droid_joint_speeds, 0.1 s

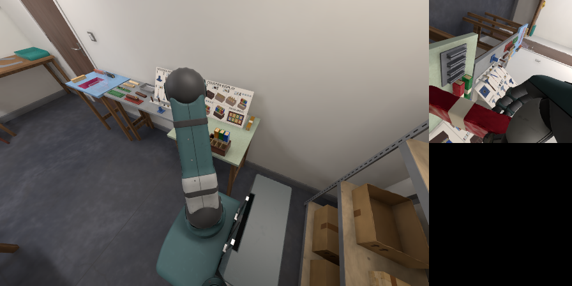R joints 53 28 138 -56 -76, 350 -437 230, -5 -91 -42, 100 -4 -4, 26, tips 15 27 124, 24 67 125, 6 69 125. Torso joints 708. Base. Head -64 50. Camera -27 103 855, 28 -58 -77, -90 -44 0

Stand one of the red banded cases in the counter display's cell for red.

[0.00, 0.01, -0.01, 0.01, 0.00, 0.88, 0.000, 0.000, 0.000, 0.000, 0.000, 0.000, 0.000, 0.000, 0.000, 0.000, -0.156, 0.000, 0.03, 0.00, 0.00]
